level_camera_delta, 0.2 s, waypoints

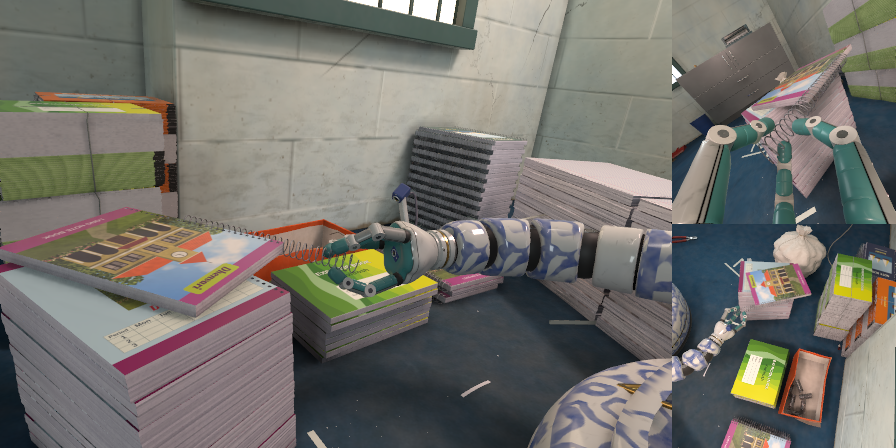R 24 238 551, -93 0 -38, -19 86 46, 24, tips 0 -21 147, 17 10 145, -17 11 147. Camera 480, 3 33 94, 100 -9 0

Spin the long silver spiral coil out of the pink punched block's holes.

R500500501500500500485t500504498i499499500m503498498
